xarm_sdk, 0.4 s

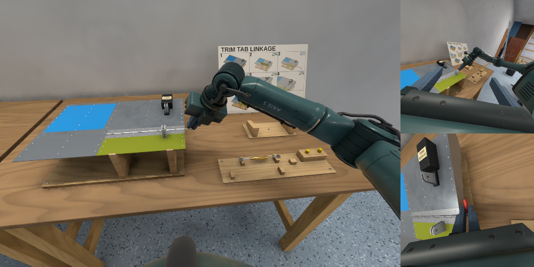R 550 -19 119, 34 41 -85, 8 -91 -41, 7. L 297 298 316, 57 -82 -7, -82 -58 1, 110. Base. Head -5 40. Camera 114 -7 448, 76 -7 -64, -9 -100 0
right.set_servo_cartesian([549.7, -19.1, 119.2, -154.4, -20.0, -4.3])
right.set_gripper_position(52)
left.set_servo_cartesian([297.2, 297.9, 315.7, 170.9, -85.9, -45.7])
left.set_gripper_position(850)
base.move(0.0, 0.0, 0.0)
head.move(-4.9, 39.9)

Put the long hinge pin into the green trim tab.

right.set_servo_cartesian([549.6, -18.2, 118.2, -154.3, -19.5, -4.3])
right.set_gripper_position(183)
left.set_servo_cartesian([297.2, 297.9, 315.8, 170.4, -86.0, -45.3])
base.move(0.0, -0.1, 0.0)
